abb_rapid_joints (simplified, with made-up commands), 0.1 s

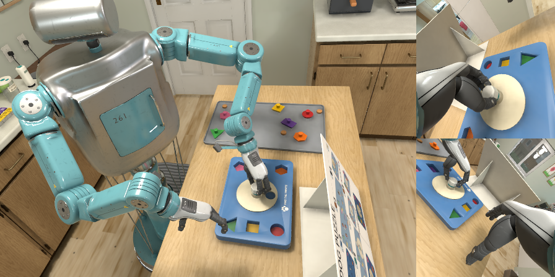R joints 47 13 -31 90 41 -84 -8, 542 -74 162, 0 0 -100, 70 71 0, 96, tips 15 -12 123, 21 106 124, 4 106 125. L joints 77 44 -98 102 39 -54 66, 518 174 79, 0 1 -100, -98 20 1, 29, tips 16 -25 124, 24 -68 125, 5 -69 125. Torso joints 402. Base. Camera 931 -263 883, -60 41 -68, 66 74 -14
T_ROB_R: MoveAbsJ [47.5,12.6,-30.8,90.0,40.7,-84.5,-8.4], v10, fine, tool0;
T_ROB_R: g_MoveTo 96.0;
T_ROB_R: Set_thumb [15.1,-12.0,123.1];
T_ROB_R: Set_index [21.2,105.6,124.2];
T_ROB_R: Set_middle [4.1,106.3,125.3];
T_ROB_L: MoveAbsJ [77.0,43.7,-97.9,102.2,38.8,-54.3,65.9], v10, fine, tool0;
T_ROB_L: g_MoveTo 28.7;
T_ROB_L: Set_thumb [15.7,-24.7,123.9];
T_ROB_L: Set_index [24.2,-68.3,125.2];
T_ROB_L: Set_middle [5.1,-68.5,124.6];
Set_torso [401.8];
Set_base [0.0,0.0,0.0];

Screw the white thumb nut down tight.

T_ROB_R: Set_thumb [15.0,-12.0,123.1];
T_ROB_L: MoveAbsJ [83.0,45.5,-105.4,97.7,55.3,-36.4,38.5], v300, fine, tool0;
T_ROB_L: g_MoveTo 13.7;
T_ROB_L: Set_thumb [18.3,-54.7,112.9];
T_ROB_L: Set_index [21.8,-51.7,120.2];
T_ROB_L: Set_middle [5.2,-54.2,118.9];
Set_base [-0.2,0.1,0.0];
